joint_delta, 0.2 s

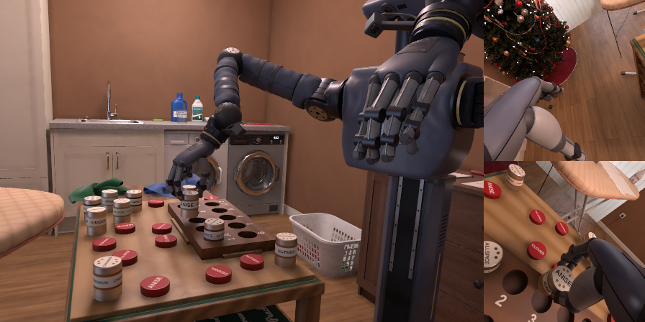R joints -49 123 28 125 48 -51 95, 497 -301 111, 0 -1 -100, 98 -20 1, 36, tips 14 21 124, 25 71 125, 6 72 125, -10 41 57, -21 40 52. L joints 86 52 -62 112 66 -93 53, 545 225 292, 0 0 -100, -100 0 0, 96, tips 15 12 123, 21 -106 124, 4 -106 125, -13 -107 122, -28 -104 102. Torso joints 622. Base. Camera 956 428 334, -64 -75 -16, -76 65 4

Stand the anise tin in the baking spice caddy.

R454560545522487463583485t506544482i496476492m500477491r499501498l500501499 B500500500
